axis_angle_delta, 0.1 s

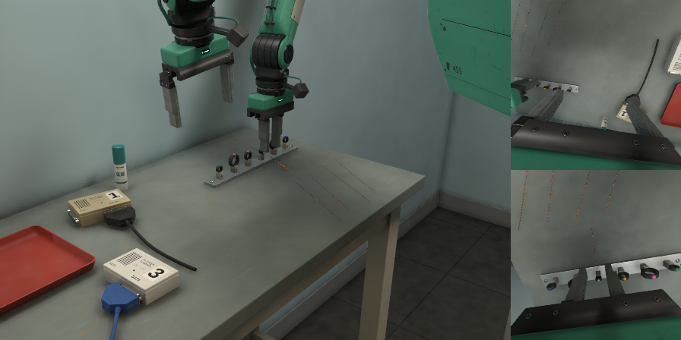R 287 -514 53, 0 1 -100, 81 58 1, 31. L 475 -305 215, -10 -14 -99, 86 49 -15, 110. Camera 631 625 499, -24 -89 -39, -97 26 1

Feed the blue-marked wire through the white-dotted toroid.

right position: -0.5 0.7 3.3; gripper: 4.5
left position: 0.0 0.0 0.0
